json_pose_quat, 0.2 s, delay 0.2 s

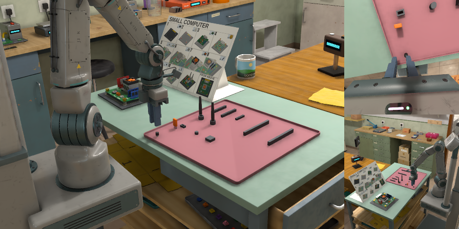R 346 78 57, 0 1 -100, -4 -100 -1, 21. Base. Camera -265 -983 626, 49 77 -41, 83 -56 -6
{"arm": {"position": [0.346, 0.078, 0.057], "rotation": [0.004, -1.000, 0.019, -0.001], "gripper": 0.021}, "base": [0.000, 0.000, 0.000]}

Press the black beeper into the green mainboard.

{"arm": {"position": [0.343, 0.065, 0.042], "rotation": [0.001, -1.000, 0.019, -0.001]}}
